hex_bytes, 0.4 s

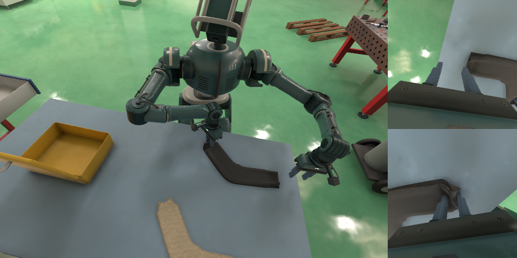R 121 721 531, 4 100 -7, -52 8 85, 23. L 472 663 335, -8 100 0, -99 -8 11, 47. Base. Camera 735, 4 76 65, 100 -6 0

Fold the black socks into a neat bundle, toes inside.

80479980D7F57FD801F04800800800800800800936800800800
